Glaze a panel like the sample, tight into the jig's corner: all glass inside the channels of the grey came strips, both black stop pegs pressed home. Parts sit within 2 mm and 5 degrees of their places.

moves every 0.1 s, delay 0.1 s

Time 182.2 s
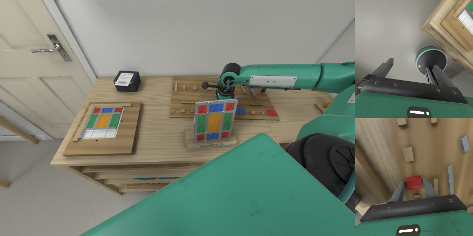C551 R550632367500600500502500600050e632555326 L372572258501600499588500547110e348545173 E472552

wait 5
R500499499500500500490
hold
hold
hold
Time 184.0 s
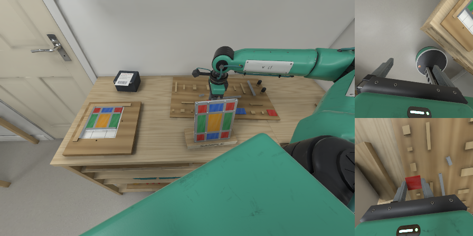C551 R536615366501600500502500600039e625550333 L371571258501600499588500547110e348545173 E472552

R446493495
R446497495
R446499492500499501500e451490531
R446500490e449490528
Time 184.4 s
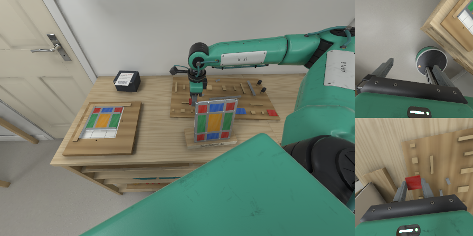C551 R514613364501600500501500600039e608545348 L372571258501600499588500547110e348545173 E472552

R446499488
R447499486
R448499485
R448499484500499501500e446496515
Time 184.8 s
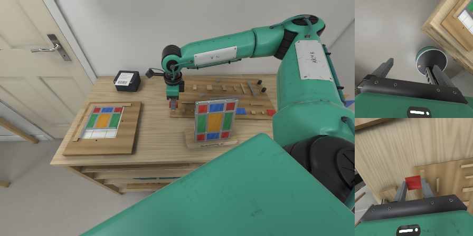C551 R488613358501600500501500600039e580541361 L372571257501600499588500547110e348545173 E472552

R449499483e445494511
R449499483
R449499482
R449499481
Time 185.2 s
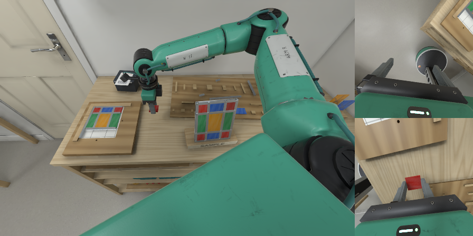C551 R467613351501600500500500600039e557539364 L372571257501600499588500547110e348545173 E472552

R449499481500499501500
R450500481
R450499481
R450499481e446500490
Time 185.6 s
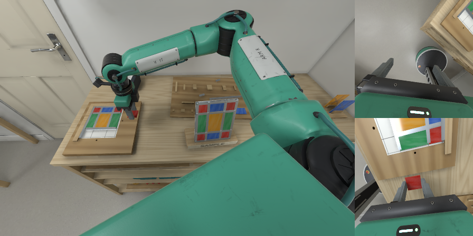C551 R448613344501600500499500600039e540540364 L372571257501600499588500547110e348545173 E472552

R450499481
R449499481500499501500
R450502481
R451504482
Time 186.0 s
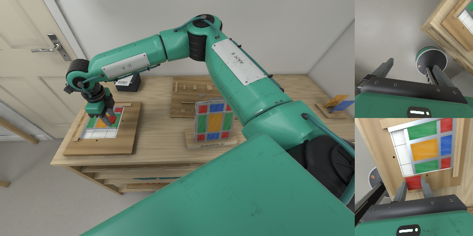C551 R426613336501600499498501600039e518541359 L372572257501600499588500547110e349545173 E472552

R453512483501499501500
R457519484
R465522487
R473521490
